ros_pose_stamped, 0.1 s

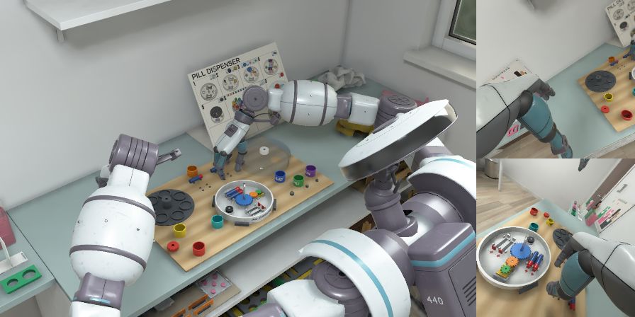R 783 -78 68, 0 2 -100, 3 100 2, 25, tips 22 27 153, 22 90 155, 8 54 93. L 613 383 289, 0 0 -100, -100 0 0, 119, tips 22 14 152, 30 -130 154, 6 -130 154. Base. Camera -297 808 1147, 61 -52 -59, -65 -76 0
right_pose: {position: {x: 0.7830, y: -0.0778, z: 0.0684}, orientation: {x: -0.016, y: -1.000, z: -0.008, w: 0.002}}
right_gripper: {position: 0.0249}
right_thumb: {thumb_x: 0.0215, thumb_y: 0.0266, thumb_z: 0.1532}
right_index: {index_x: 0.0221, index_y: 0.0897, index_z: 0.1551}
right_middle: {middle_x: 0.0084, middle_y: 0.0542, middle_z: 0.0933}
left_pose: {position: {x: 0.6128, y: 0.3833, z: 0.2888}, orientation: {x: -0.707, y: 0.707, z: 0.000, w: 0.000}}
left_gripper: {position: 0.1190}
left_thumb: {thumb_x: 0.0215, thumb_y: 0.0136, thumb_z: 0.1519}
left_index: {index_x: 0.0299, index_y: -0.1296, index_z: 0.1536}
left_middle: {middle_x: 0.0058, middle_y: -0.1301, middle_z: 0.1545}
base: {forward: 0.0000, left: 0.0000, turn_left: 0.000}

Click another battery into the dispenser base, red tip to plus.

right_pose: {position: {x: 0.8326, y: -0.0861, z: 0.0664}, orientation: {x: -0.016, y: -1.000, z: -0.002, w: 0.001}}
right_gripper: {position: 0.0361}
right_thumb: {thumb_x: 0.0215, thumb_y: 0.0188, thumb_z: 0.1532}
right_index: {index_x: 0.0214, index_y: 0.0965, index_z: 0.1550}
right_middle: {middle_x: 0.0083, middle_y: 0.0542, middle_z: 0.0936}
left_pose: {position: {x: 0.6132, y: 0.3834, z: 0.2880}, orientation: {x: -0.707, y: 0.707, z: 0.000, w: 0.000}}
base: {forward: 0.0000, left: 0.0001, turn_left: 0.000}
